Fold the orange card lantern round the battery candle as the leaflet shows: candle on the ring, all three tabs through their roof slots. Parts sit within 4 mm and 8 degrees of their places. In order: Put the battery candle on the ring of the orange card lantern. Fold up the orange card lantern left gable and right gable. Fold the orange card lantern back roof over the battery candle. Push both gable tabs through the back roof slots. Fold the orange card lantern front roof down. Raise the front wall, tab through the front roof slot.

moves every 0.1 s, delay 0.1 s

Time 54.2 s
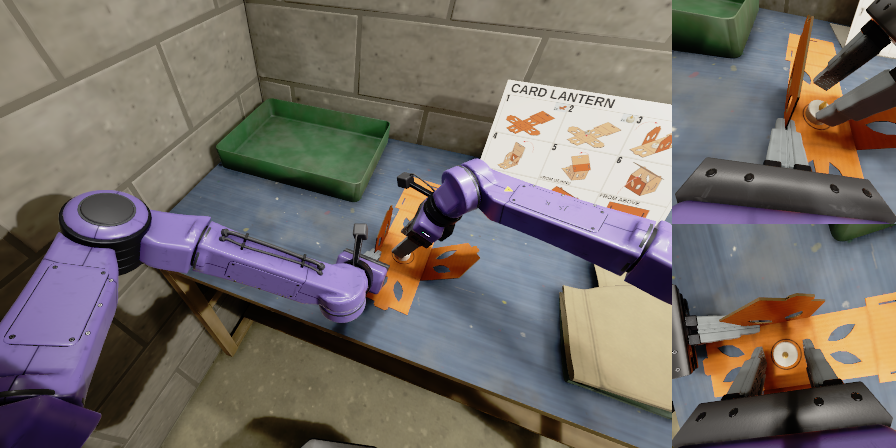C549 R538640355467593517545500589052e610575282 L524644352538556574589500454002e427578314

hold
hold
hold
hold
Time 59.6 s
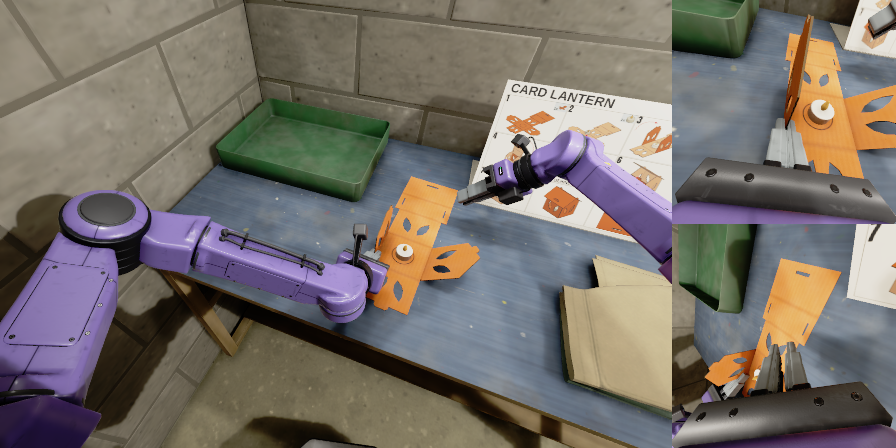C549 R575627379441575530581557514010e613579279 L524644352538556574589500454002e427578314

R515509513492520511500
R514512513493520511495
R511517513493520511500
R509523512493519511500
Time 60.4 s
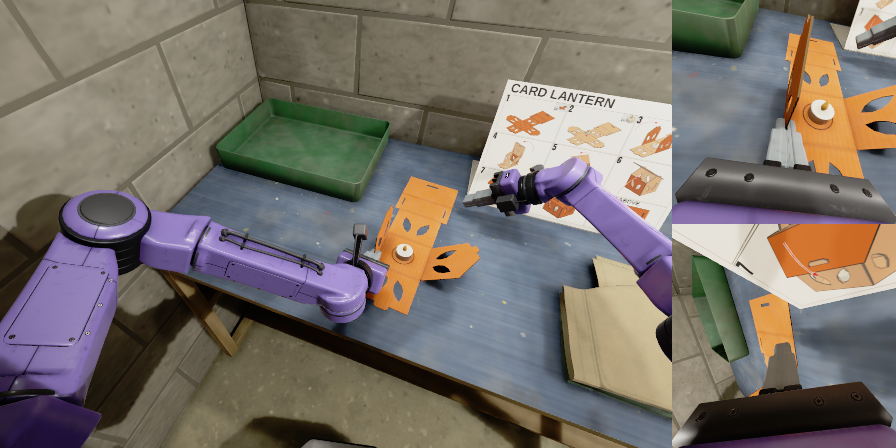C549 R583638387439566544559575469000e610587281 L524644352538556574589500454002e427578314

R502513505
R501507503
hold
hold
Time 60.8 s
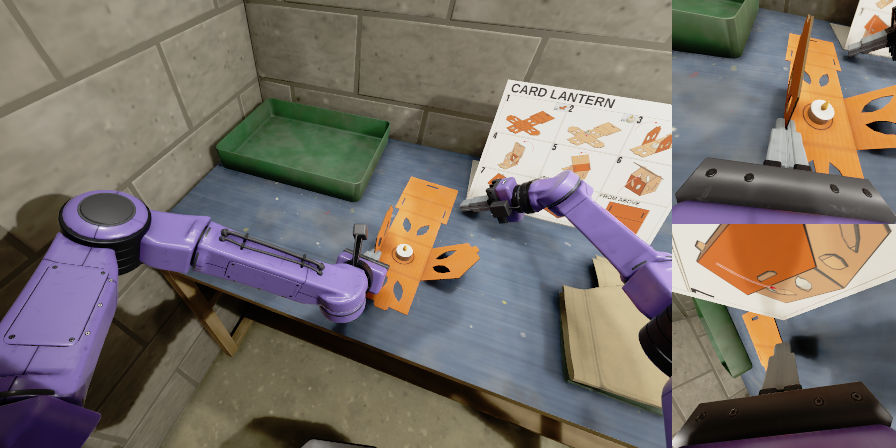C549 R584643389440564548550577460000e608590281 L524644352538556574589500454002e427578314

hold
L499504500501500500500
L499503499503500498500
R499501501 L499503499506500497500
R497501502 L499503500507500497500
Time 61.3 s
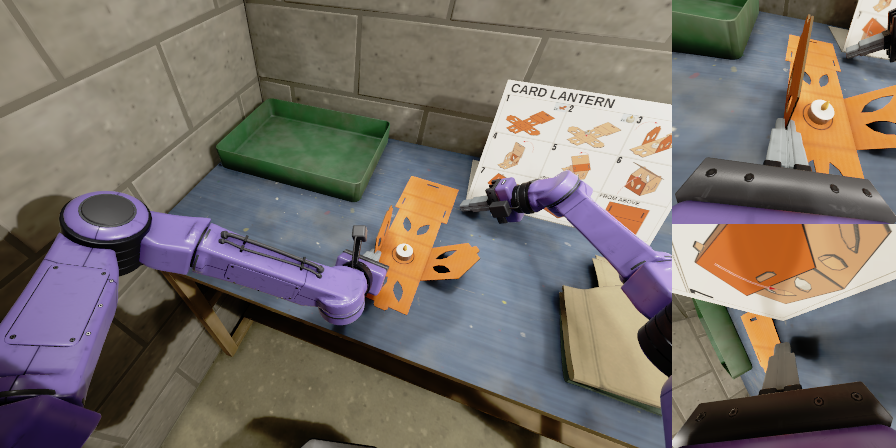C549 R584643390441564548550576460000e608590282 L524644352539554575589500454002e427578314

R494502503 L499503500508500497500
R491503505 L499503500507500497500
R489504506 L499503500505500497500
R487504507
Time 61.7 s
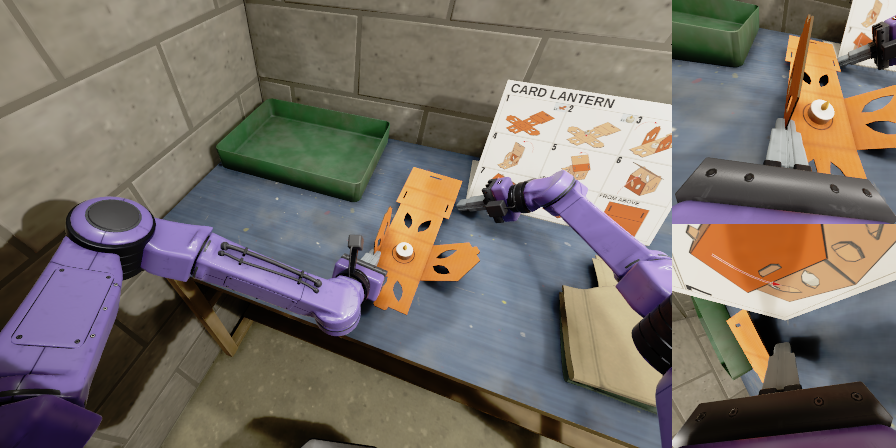C549 R582644391441564548550576460000e607591283 L524644351541544580589500454002e427581314

R487504507
R489504506 L500504500
R493503504
hold
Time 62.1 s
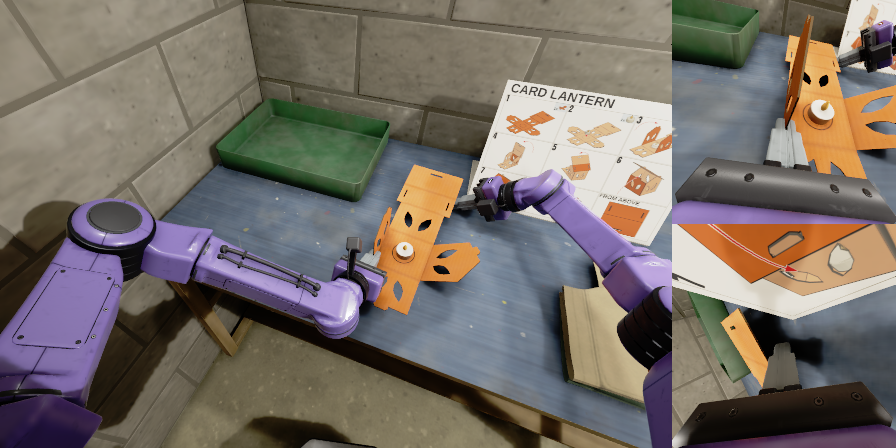C549 R578645393441564548550576460000e604591285 L524644351541543580589500454002e427582314

hold
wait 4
R501501501
hold
hold
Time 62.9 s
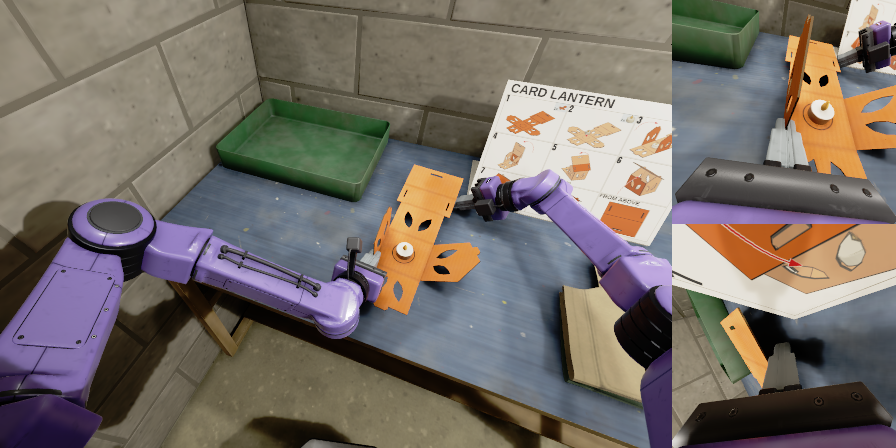C549 R577645393441564548550576460000e603592285 L524644351541543580589500454002e427582314

hold
R502497498499500501500 L500504500498500501500
R504492496498499501510 L500504500497500502500
R504487492496498502507 L500505501495499503500
R502483488494496503515 L500506501493499504500
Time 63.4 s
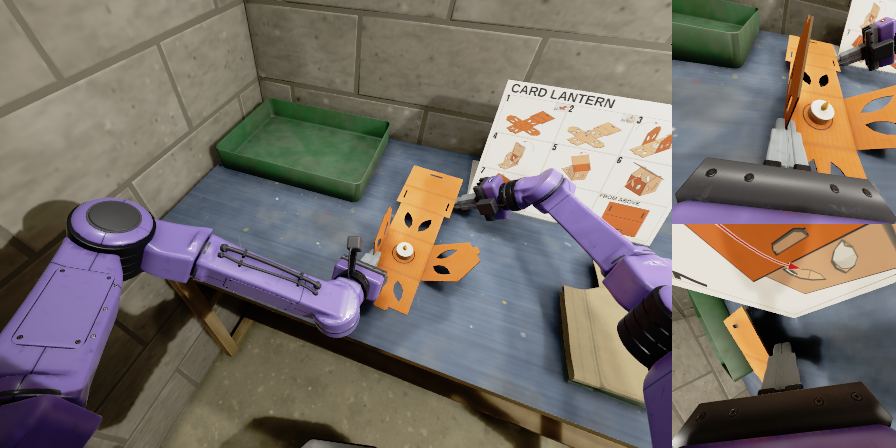C549 R578644392440565547550576459010e604591285 L524644351541544580589500454002e427581314

R498480484492494503500 L500506501492500504500
R496479480491493504520 L500507501491500504500
R494478476490493504500 L500507500492500504500
R492479472489492504519 L500508500493500504500
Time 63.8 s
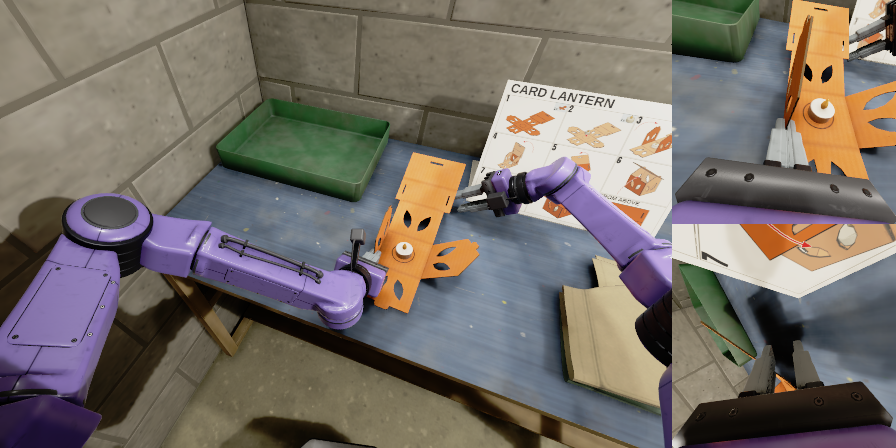C549 R578637386435566537550575455030e607587284 L524644352539552576589500455002e427579314

R491480469489492504500
R489482466489492504515
R488485464490492503500
R489490463490492503515
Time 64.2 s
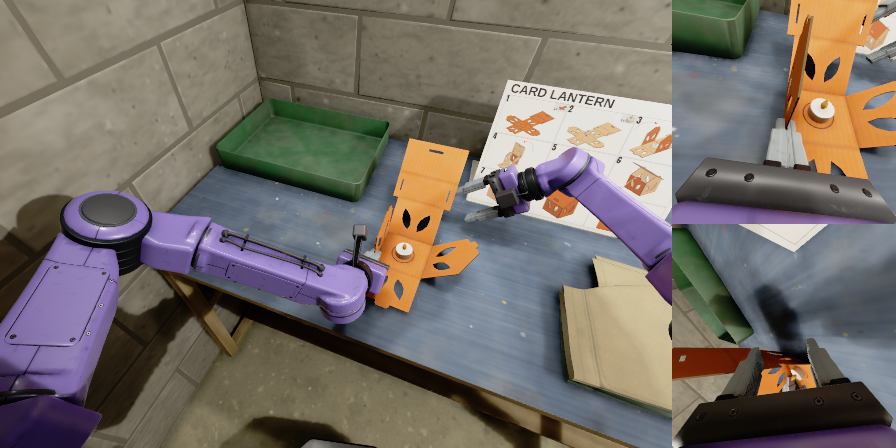C549 R574630376429567523550571451061e612583281 L524644352538556574589500455002e427578314

R491498462
R493507462496497501512
R493507467
R492503474499499501506
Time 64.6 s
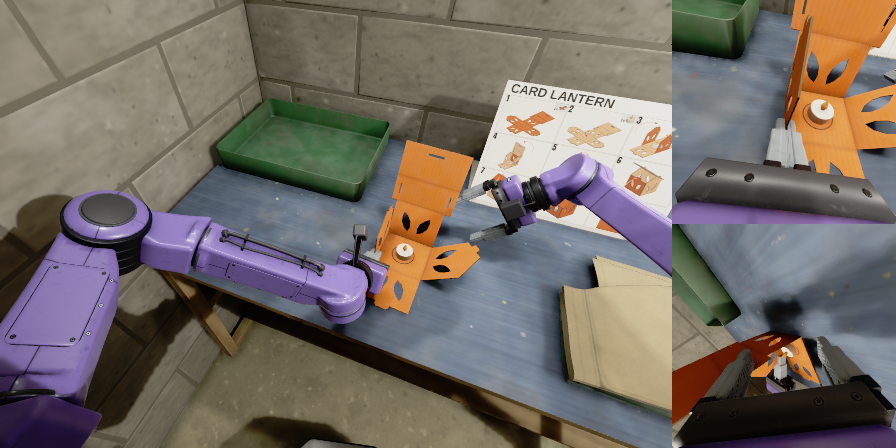C549 R571629362427567515552568449088e619581273 L524644352538556574589500454002e427578314

R491495484
R489491491500500502500
R487485499
R485482505501501503500
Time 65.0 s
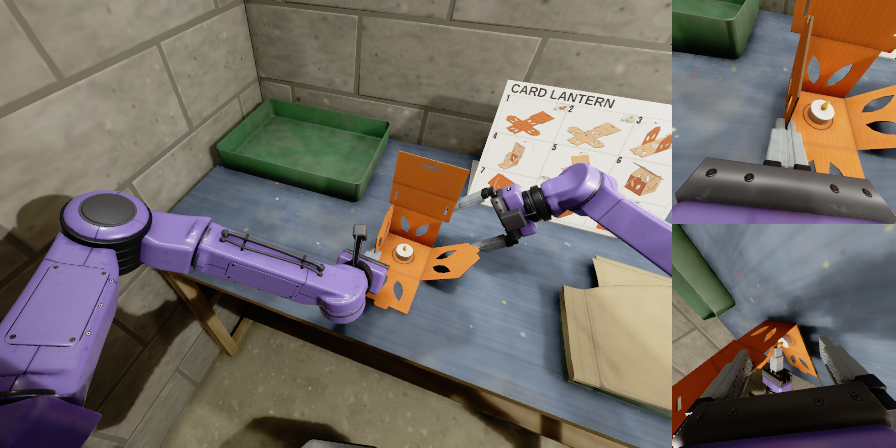C549 R568628357426566515551569449094e623581267 L524644352538556574589500454002e427578314

R481481509501501504500
R479483511502501504500
R478487512502501504500e493505509
R478491512502501503500
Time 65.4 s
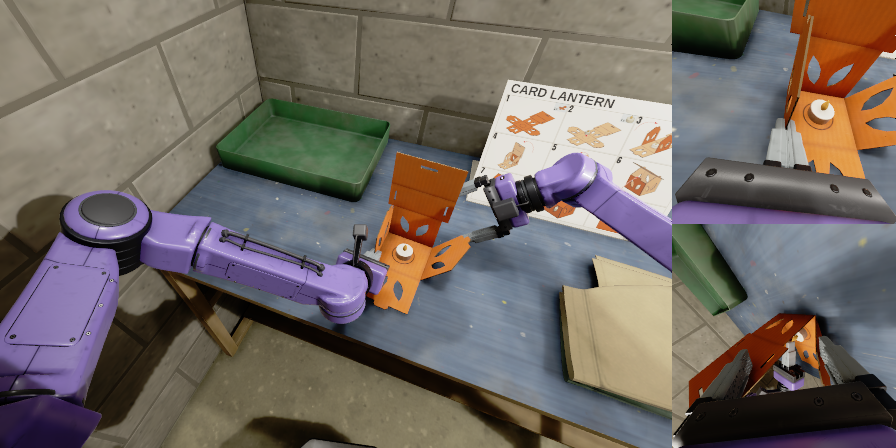C549 R562621359424562517548572449094e622580269 L524644352538556574589500454002e427578314

R481497511501501503500
R484500509501501503500
R488503506
R492503504
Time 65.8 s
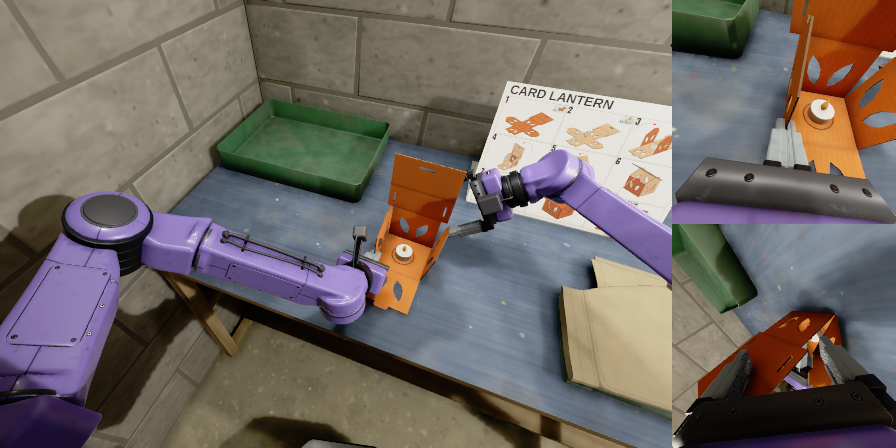C549 R555621363422560518545574450094e620583272 L524645352538556574589500454002e427579314

R495504503
R497504502
hold
R499502501
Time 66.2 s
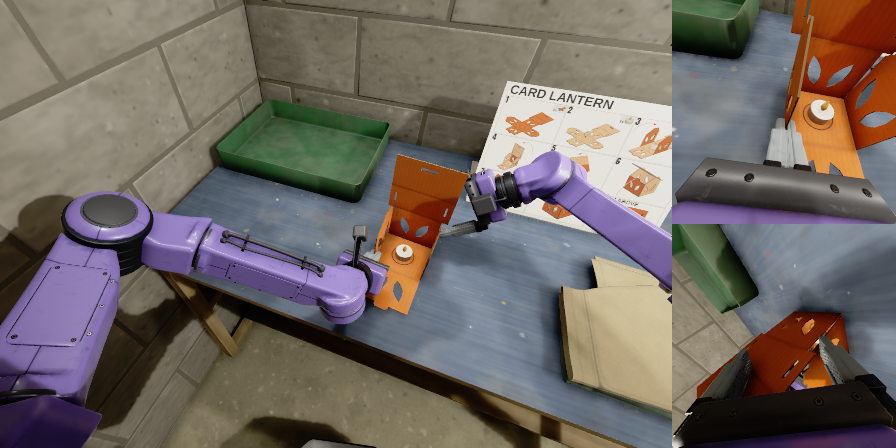C549 R553621363421559519544574450094e619583273 L524645352538556574589500454002e427579314

hold
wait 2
R499499499
R499498497
R497498494
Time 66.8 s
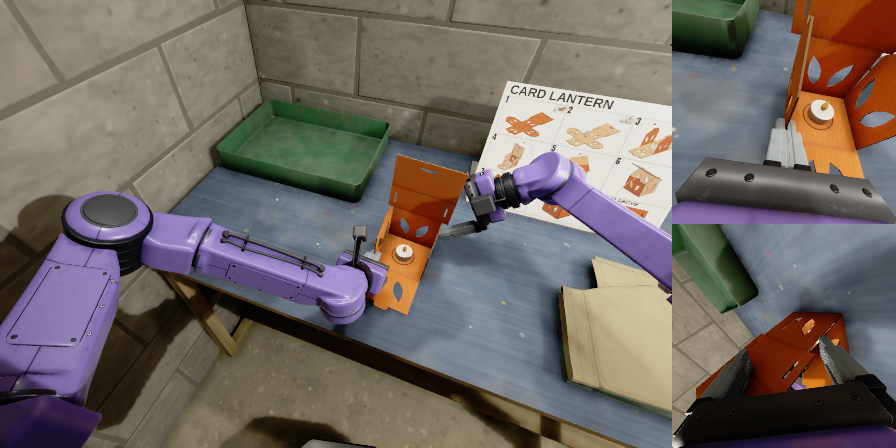C549 R553622363421559519544574450094e619583273 L524645352538556574589500454002e427579314

R496500491
R494502490
R494503490
R494504490
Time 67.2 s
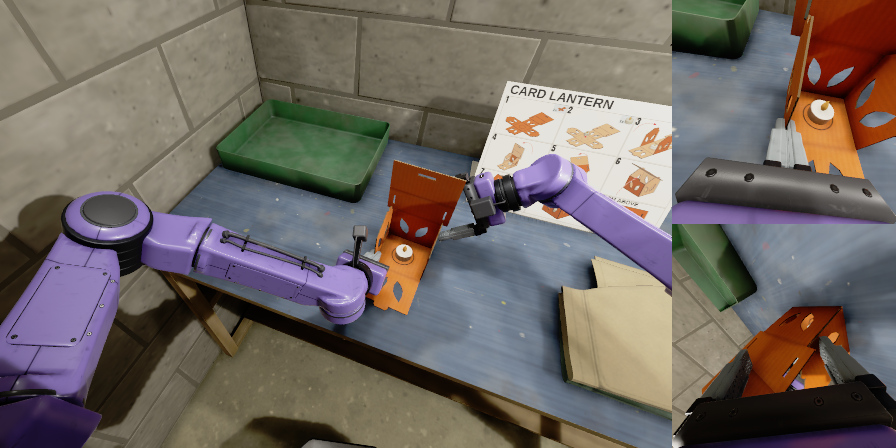C549 R552621360422559519544574450094e620583271 L524645352538556574589500454002e427579314

R494505490
hold
hold
hold
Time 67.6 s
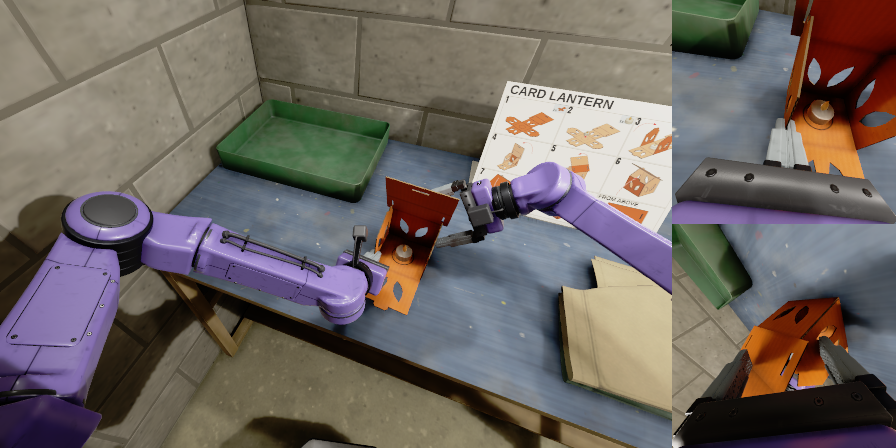C549 R550622357422559519544575450094e622583268 L524645352538556574589500454002e427579314

hold
R499501500
R498502499
R497503497
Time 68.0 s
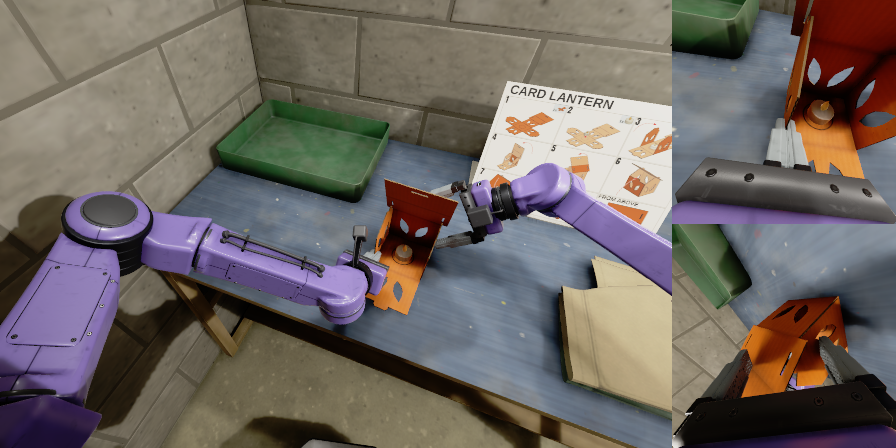C549 R550622356421559519544574450094e622583268 L524645352538556574589500454002e427579314

R497504497
R497504498
R498503499
R498503499
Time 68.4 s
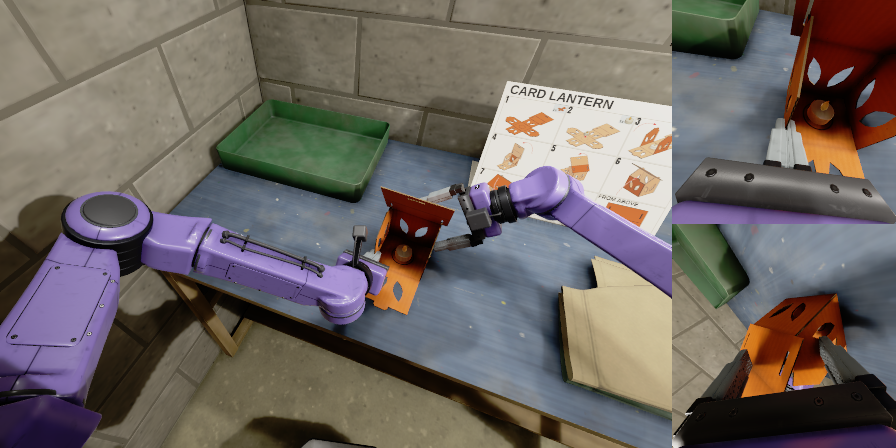C549 R549623355422559519544574450094e622584268 L524645352538556574589500455002e427579314

L500507500498500502500
hold
L499507500498500501500
R499502500
L499507500497500500500
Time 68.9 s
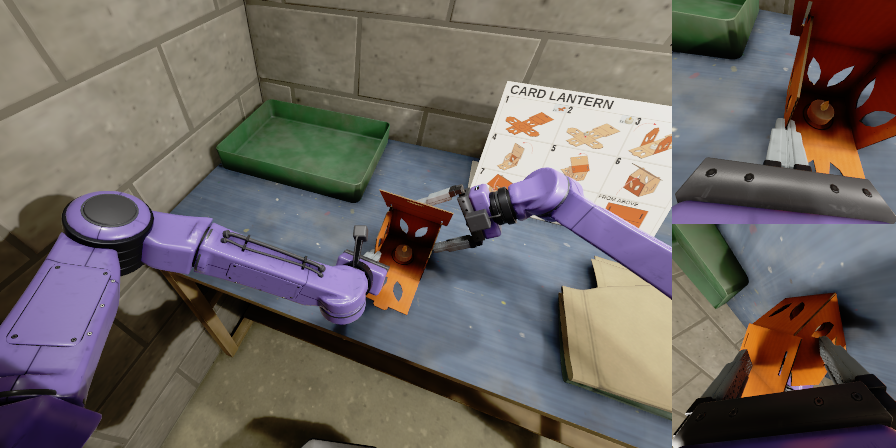C549 R549623355422559519544574450094e623584267 L524645352537556574589501454002e427578314

R498502499
R498503498
R497504497 L499507500498499502500
R496506496
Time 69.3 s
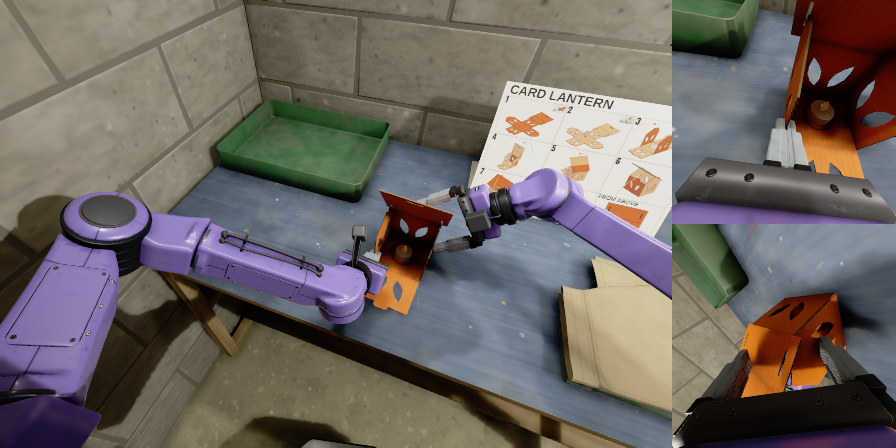C549 R548623355422559519544575450094e623584267 L524645352538556574589500454002e427579314

R496507496
R496507496 L500507500498500501500
R497506497
R497506497
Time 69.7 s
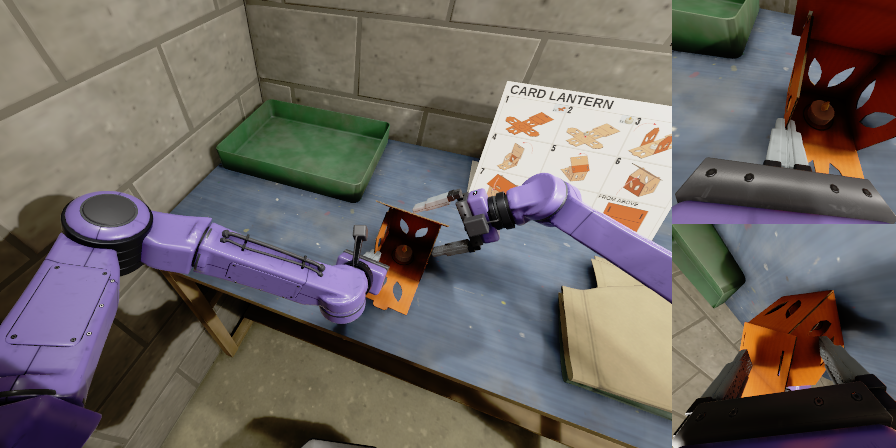C549 R548625353422559519544574450094e623584266 L524645352537556574589500455002e427578314

R498506498
R498507497
R500501501500500500500 L500501501500500500500
hold
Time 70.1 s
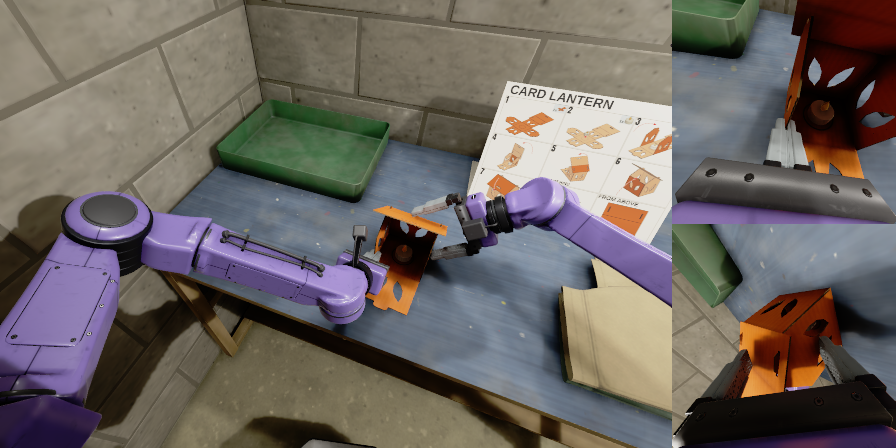C549 R547627352422559519544574450094e624585266 L524645352538556574589500454002e427579314

hold
hold
hold
hold
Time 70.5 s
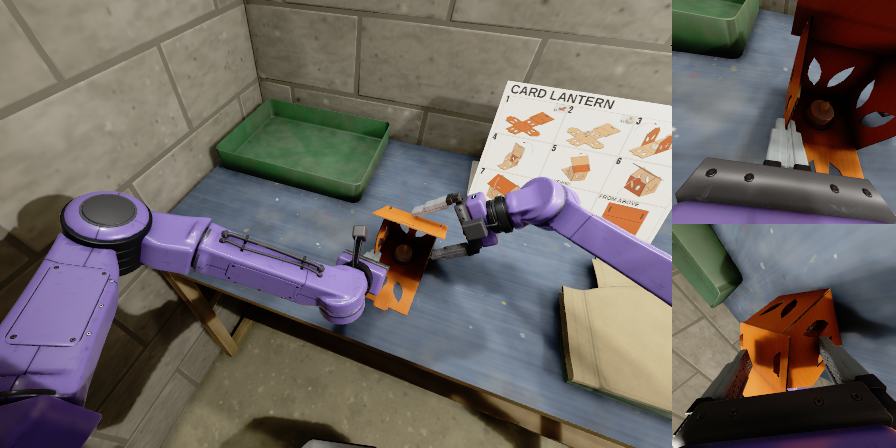C549 R547626352422559519544574450094e624584265 L524645352538556574589500454002e427578314

hold
L500503501
R499501500501499501500 L500505501499499501500
R498502499 L499508501498499501500
R497504498
R498505498
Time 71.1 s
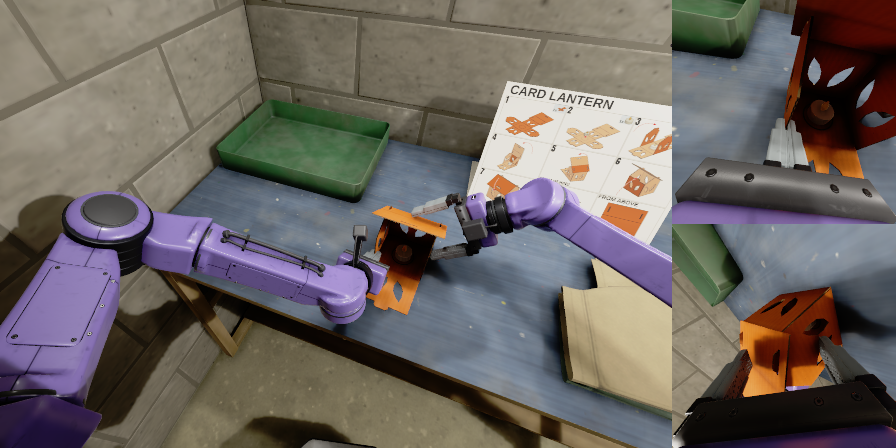C549 R547626352421558519544575451094e624585266 L524645352537556574589500455002e427579314

R500501502 L500501501500500500500
hold
hold
hold
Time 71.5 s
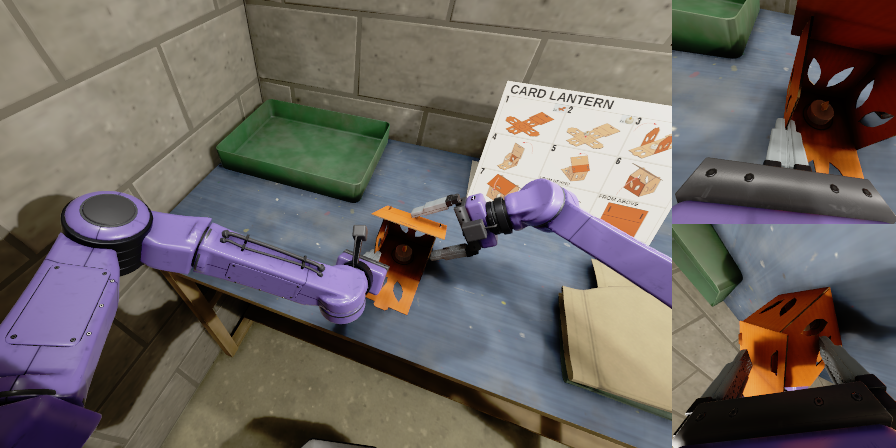C549 R547627352421558519544575451094e624585265 L524645352537556574589500455002e427578314

hold
hold
R499500500 L500502501499500501500
L499502500498500501500
hold
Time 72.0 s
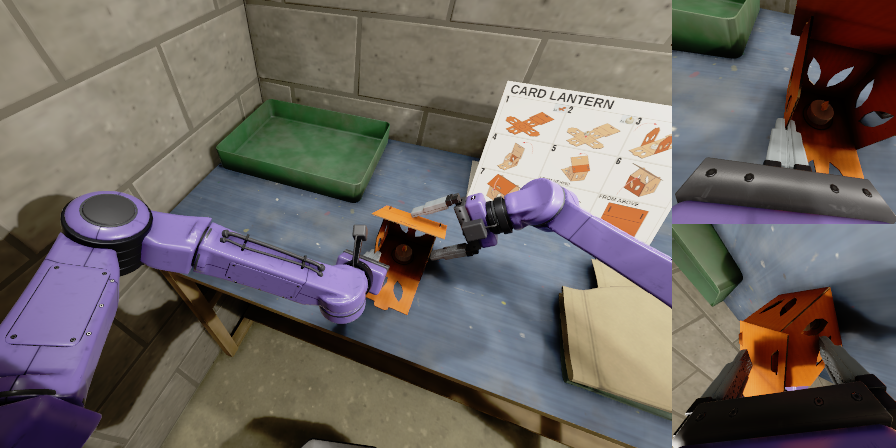C549 R547626352421558519544575451094e623585265 L524645352537557574589500455002e427578314

L499501500499500501510
L500500500499500501507
R499500501 L499498498499500501506
R500499502 L494492487499503503500
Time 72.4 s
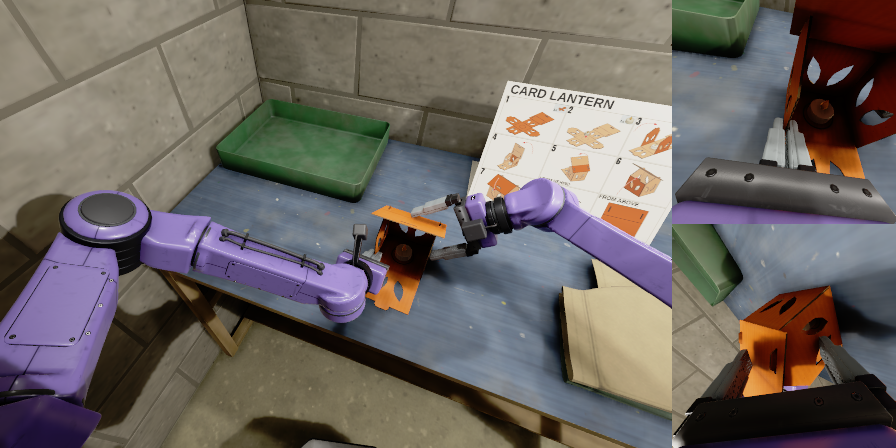C549 R547626352421558519544575451094e624585265 L524645352537557573589500455007e427578314

R501497502500499500500 L489486475498506505513
R509490499503495498500 L487485468497511508500
R518483495507491496500 L490488469496515510500
R525478494510487495500 L494493474496518512500
